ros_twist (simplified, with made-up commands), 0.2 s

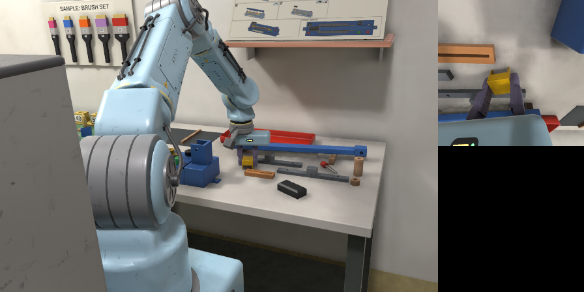R 658 88 22, 0 0 -100, -25 97 0, 30. Base. Camera -285 -308 454, 84 42 -35, 43 -90 -5

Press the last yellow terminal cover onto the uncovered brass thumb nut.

twist: {linear: {x: -0.002, y: 0.005, z: 0.053}, angular: {x: 0.00, y: 0.00, z: 0.00}}
gripper: {position: 0.022}
cmd_vel: {linear: {x: 0.000, y: 0.000}, angular: {z: 0.00}}
